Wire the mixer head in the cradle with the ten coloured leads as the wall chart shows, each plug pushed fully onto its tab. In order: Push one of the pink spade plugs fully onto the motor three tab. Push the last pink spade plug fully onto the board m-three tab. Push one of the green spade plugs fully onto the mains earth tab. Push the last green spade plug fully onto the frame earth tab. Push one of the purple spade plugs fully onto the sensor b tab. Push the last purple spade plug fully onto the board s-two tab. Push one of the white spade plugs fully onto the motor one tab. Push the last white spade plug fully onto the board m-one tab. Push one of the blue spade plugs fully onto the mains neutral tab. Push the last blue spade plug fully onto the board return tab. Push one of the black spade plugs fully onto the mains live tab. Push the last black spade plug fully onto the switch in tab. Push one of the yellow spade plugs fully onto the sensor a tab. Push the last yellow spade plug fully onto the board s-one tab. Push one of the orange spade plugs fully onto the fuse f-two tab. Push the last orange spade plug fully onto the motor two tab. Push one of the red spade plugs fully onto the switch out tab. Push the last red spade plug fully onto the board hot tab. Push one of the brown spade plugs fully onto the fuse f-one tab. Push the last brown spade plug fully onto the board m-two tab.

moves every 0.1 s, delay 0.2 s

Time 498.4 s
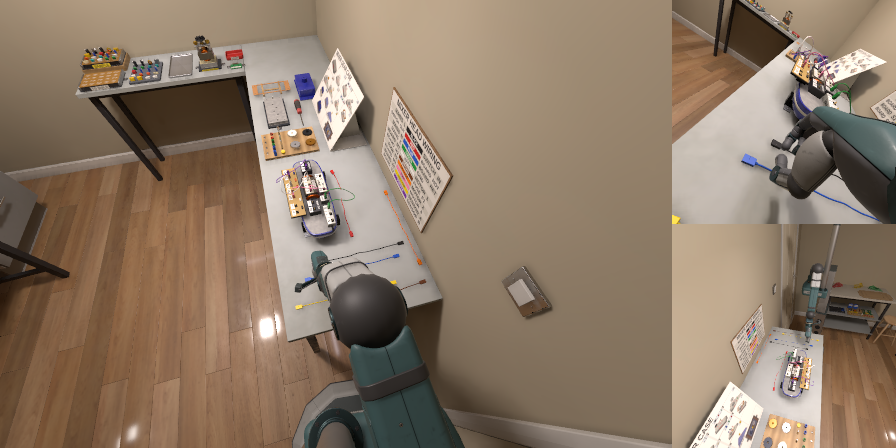C558 R486719339484599498489500599002t517534606i518559608m506543574e514589273 E582558

R496523498500499500500
R497522498
R498520499
R499515499
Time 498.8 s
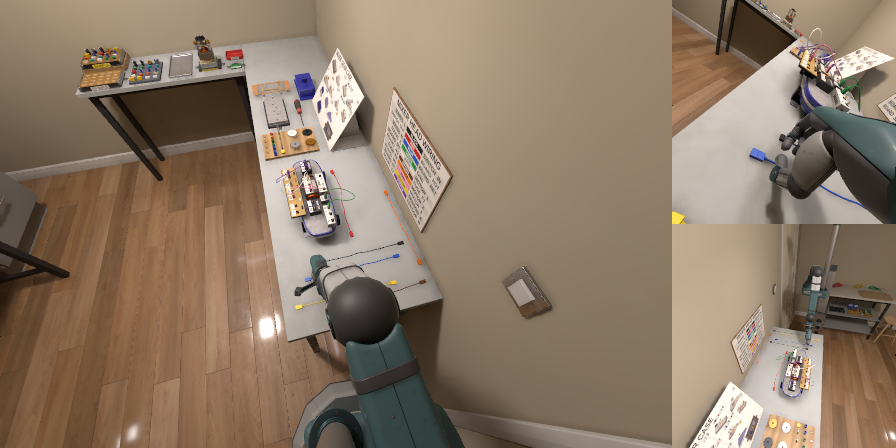C558 R484727339485599498488500599002t517534606i518559608m506543574e512596275 E582558

R500510500
R499505499
R497501499
R496500498500499500500
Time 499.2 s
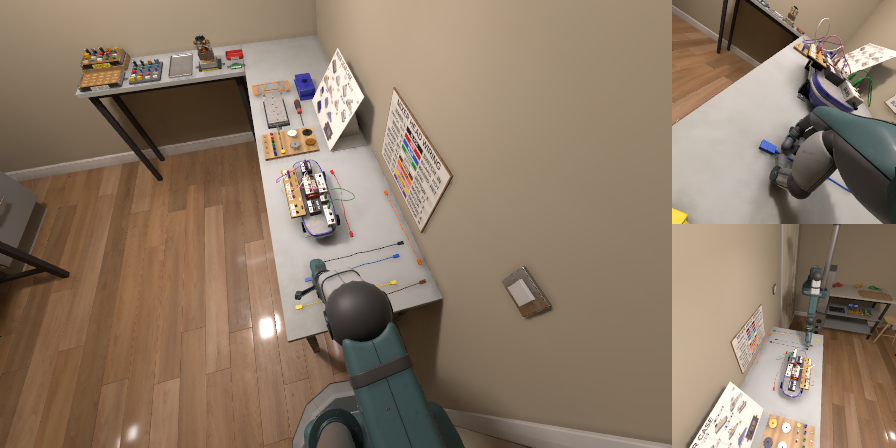C558 R484733338484599498487500599002t517534606i518559608m506543574e512602276 E582558

R496500499
hold
hold
R501501500
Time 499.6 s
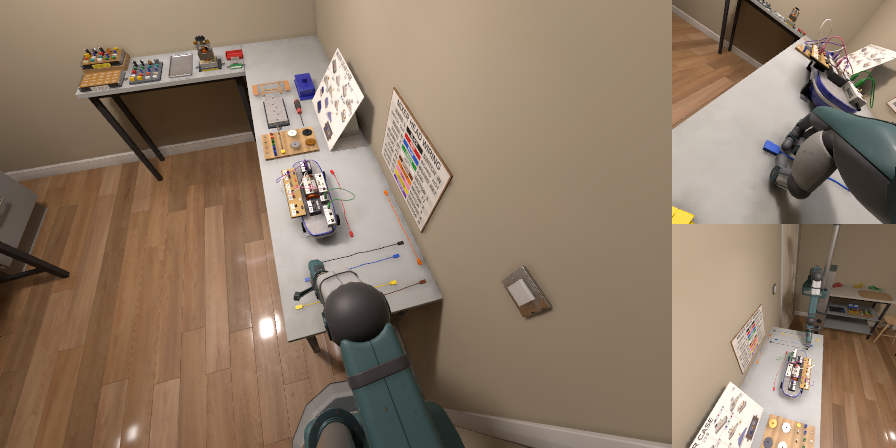C558 R482734338484599498486500599002t517534606i518559608m506543574e511603275 E582558

R502501500t500504500i500495500
hold
Ri500495500
Rt500502500i501495500
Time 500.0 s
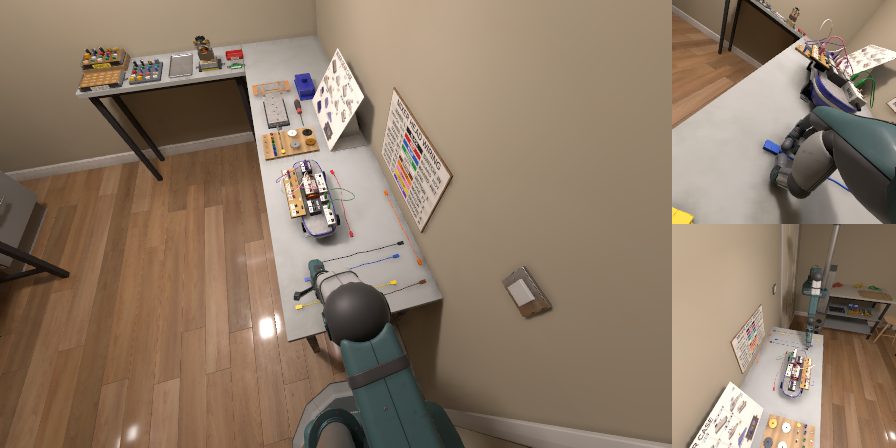C558 R483734338484599498487500599000t517536606i518557608m506543574e511603276 E582558

Ri501495500
Rt500503500
Rt500504500i500495499
hold
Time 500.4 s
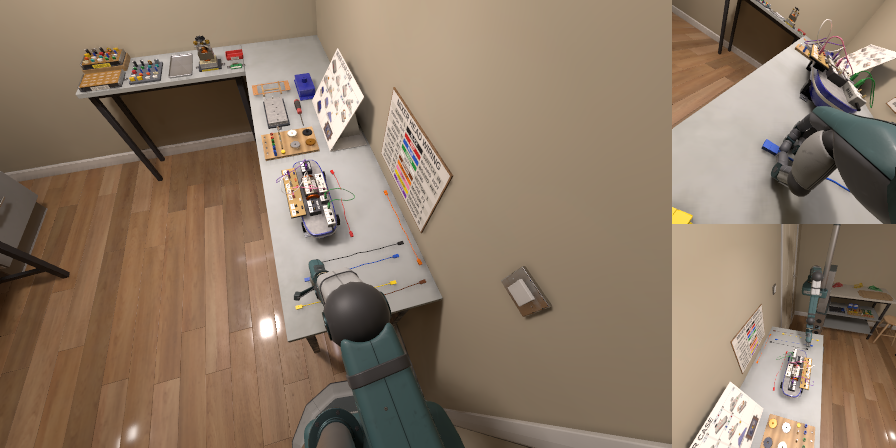C558 R483734338484599498487500599000t518538606i519552608m506543574e511603276 E582558

Rt501505497i501494496m500500499
Rt503516490i504485489m500500497
Rt504524481i506477480
Rt505527479i507476478m500500497
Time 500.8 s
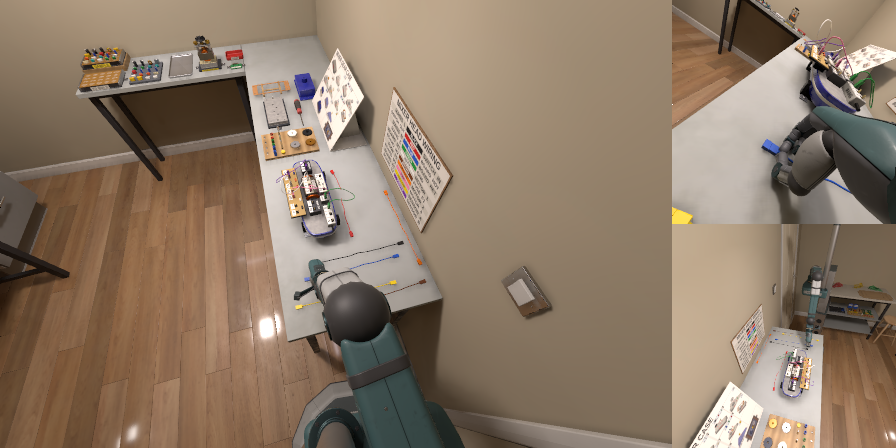C558 R483734338484599498487500599000t518539607i519552608m507543573e511603276 E582558

Ri506476478m500500497
Rm500500497
Rm500500497
Rm500500497
